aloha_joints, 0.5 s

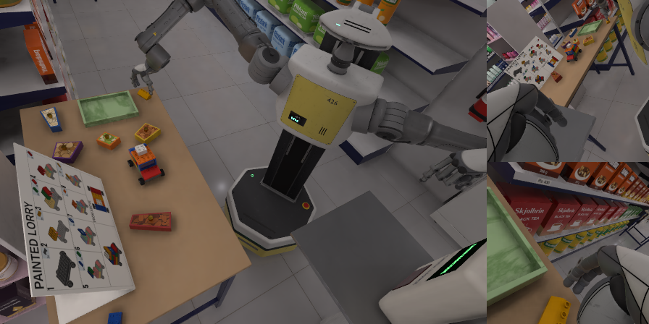R joints 79 132 -122 104 -123 51 -78, 188 -766 45, 1 0 -100, -9 -100 0, 73, tips 11 7 133, 25 96 135, 7 96 135, -11 43 71. L joints -35 86 88 131 145 -93 -16, 270 397 379, 0 1 -100, -42 91 1, 55, tips 11 -2 134, 16 -100 136, 7 -47 80, -11 -44 71. Torso joints 616. Base. Camera 923 55 867, -60 -20 -77, -49 86 16
[-0.611, 1.506, 1.539, 2.284, 2.530, -1.631, -0.281, 0.53, 0.011, -0.002, 0.134, 0.016, -0.100, 0.136, 0.007, -0.047, 0.080, -0.011, -0.044, 0.071, 1.382, 2.312, -2.122, 1.820, -2.139, 0.892, -1.367, 0.71, 0.011, 0.007, 0.133, 0.025, 0.096, 0.135, 0.007, 0.096, 0.135, -0.011, 0.043, 0.071, 0.616, 0.000, 0.000, 0.000]

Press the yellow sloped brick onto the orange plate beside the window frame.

[-0.611, 1.506, 1.539, 2.284, 2.530, -1.631, -0.281, 0.53, 0.010, -0.003, 0.134, 0.016, -0.100, 0.136, 0.007, -0.047, 0.080, -0.011, -0.044, 0.070, 1.383, 2.236, -2.208, 1.799, -2.192, 0.839, -1.254, 0.44, 0.013, 0.015, 0.133, 0.025, 0.088, 0.135, 0.007, 0.087, 0.135, -0.011, 0.043, 0.071, 0.616, 0.000, 0.000, 0.000]
